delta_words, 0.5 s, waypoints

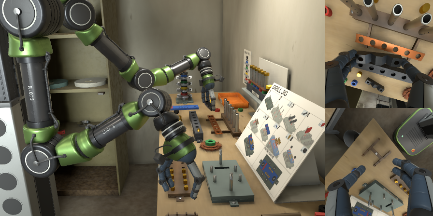R 30 429 690, 0 100 0, -79 0 62, 62, tips 0 -40 146, 12 39 147, -12 39 147. L 218 418 1437, 9 99 10, 18 8 -98, 97, tips 0 57 146, 12 -57 147, -12 -57 147. Base. Camera 531, -1 29 96, 100 4 0

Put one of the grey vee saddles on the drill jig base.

R down 1 tipaway 0 open 1t500500500m500501500 L right 63 up 21 near 97 tipaway 19 cw 38 tipright 16 close 15t500483501i500514501m500514501 B500500500
